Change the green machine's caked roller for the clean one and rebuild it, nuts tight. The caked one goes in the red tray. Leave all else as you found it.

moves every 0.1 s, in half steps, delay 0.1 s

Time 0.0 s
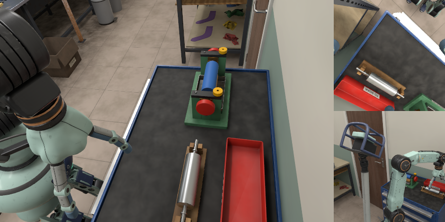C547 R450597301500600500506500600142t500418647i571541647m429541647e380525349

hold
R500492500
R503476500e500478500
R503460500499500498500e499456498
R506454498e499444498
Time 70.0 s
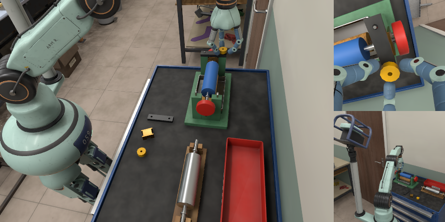C547 R535619420500600500596500529034t500476646i522512647m479513647e451557402

R500500500500618500500
R500500500500618500500
R500500500500618500500
R500500500500618500500
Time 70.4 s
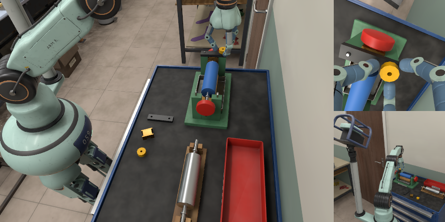C547 R535619420499600500588501453034t500476646i522512647m479513647e451557402

R500500500500618500500
R500500500500618500500
R500500500500620500500
R500500500500620500500
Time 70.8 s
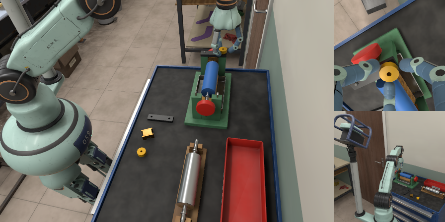C547 R536619420500600500507501400034t500476646i522512647m479513647e451557402

R500500500500618500500
R500500500500618500500
R500500500500620500500
R500500500498612501500
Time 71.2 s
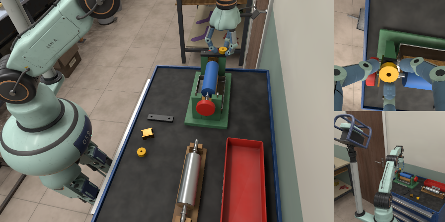C547 R536619420500600501434501425034t500476646i522512647m479513647e451556402

R500500500498566501500
R500500500500524500500
hold
hold
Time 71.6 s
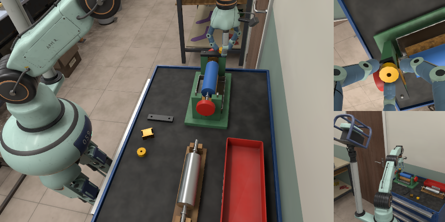C547 R536619420500600500409500458034t500476646i522512647m479513647e451556402

Rt500504501i495497500m504497500
R500500500500498500500
R500500500500496500500t500504500
Rt500506500i495497500m504498500
R500500500500498500500t500501500i495497500m501500500
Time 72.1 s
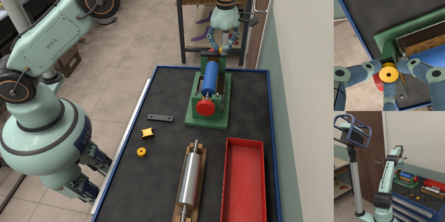C547 R535619420500600500410500456026t500479647i517510647m481510647e451556402

R500500500500488500500t500502499i497498499m503499499
R500500500500448500500t500506497i492496496m508495496
R500500500500406500500t500509496i490494494m511494495
R500500500500386500500t500509496m512494494
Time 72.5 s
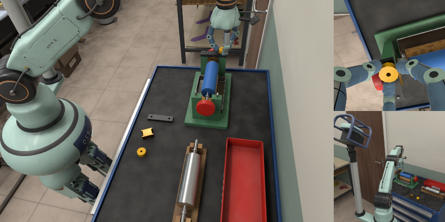C547 R536619420500600500419500442024t500479647i516510647m482510647e451556402

R500500500500384500500t500510496i489493494m513494494
R498500501500382500500t500511495i488492493m514493493
R498500501500380500500t500512495i487492493
R499500498500382500500
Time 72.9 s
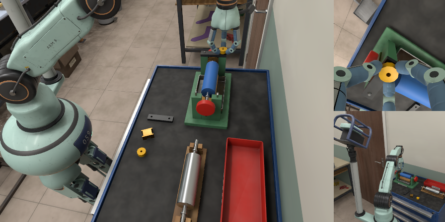C547 R536619420500600500493500400022t500480647i516509647m483509646e451557402

R499498498500380500500t500511495
R499498498500380500500i486492492
R499500498500382500500
R499500498500384500500
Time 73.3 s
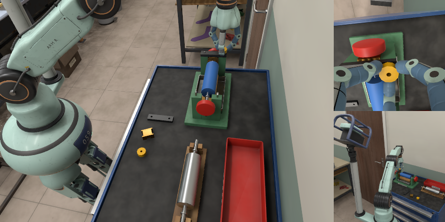C547 R536619420500600500574500433022t500480647i516509647m483510646e451557402

R499498498500382500500
R499498498500382500500
R499500498500382500500
R499498498500382500500
